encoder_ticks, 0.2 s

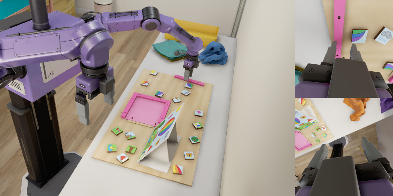R joints 140 35 59 74 -7 -129 77, 531 -246 1255, 0 0 -100, 0 -100 0, 94. L joints 108 32 -35 58 48 -63 -42, 455 650 850, -1 -1 -100, 2 -100 1, 39. Torso joints 774. Base. Camera 936 -708 1781, -38 69 -62, 85 52 7
3645,2452,2714,2889,1971,585,2929,94,3276,2409,1646,2707,2598,1329,1571,39,774,0,0,2048

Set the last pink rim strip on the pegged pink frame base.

3645,2453,2713,2889,1971,584,2928,94,3214,2442,1668,2613,2613,1296,1643,39,774,0,0,2048
